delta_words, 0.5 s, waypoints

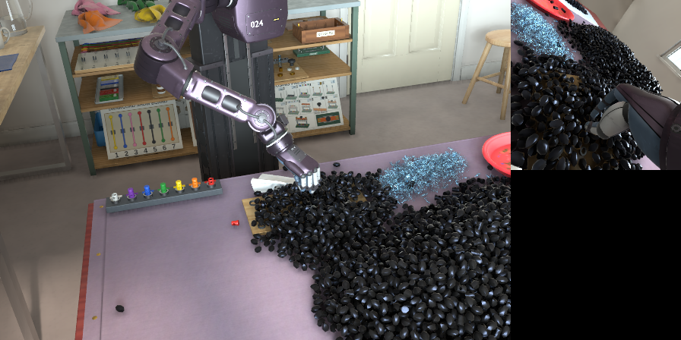R 76 671 1088, 5 100 7, 84 0 -54, 3, tips 13 28 105, 13 51 105, 5 37 63, -8 34 56, -18 33 50. Base. Camera 733, -3 49 87, 100 7 0

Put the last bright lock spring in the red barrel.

R right 4 down 25 away 1 tipaway 5 ccw 9 tipright 2 close 3t500504500i500496501m500499500r499500500l501500500 B500500500
